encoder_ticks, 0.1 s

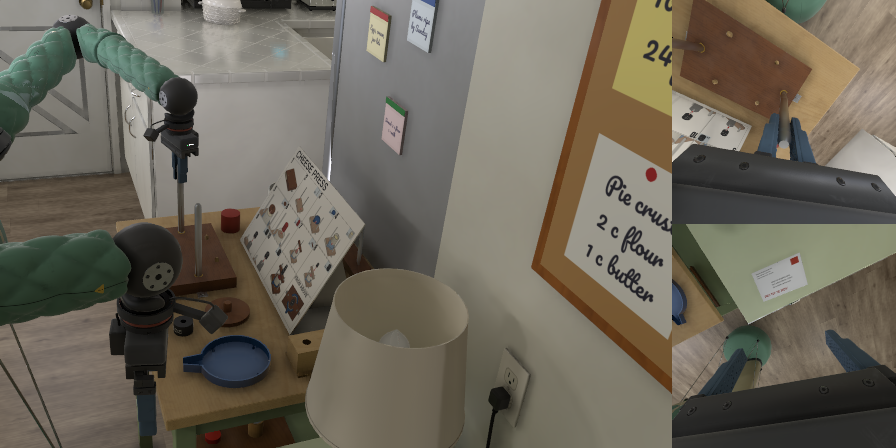R joints 20 115 -12 124 115 -85 26, 497 -548 303, 0 0 -100, 0 -100 0, 110. L joints 131 74 -124 136 -79 87 87, 513 349 191, 0 0 -100, -48 88 0, 15. Torso joints 590. Base. Camera 564 -1275 968, 19 86 -48, 98 -17 9
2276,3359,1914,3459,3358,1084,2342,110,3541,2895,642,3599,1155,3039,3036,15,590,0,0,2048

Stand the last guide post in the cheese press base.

2277,3359,1914,3459,3358,1084,2342,110,3536,2894,648,3599,1155,3041,2975,0,590,0,0,2048
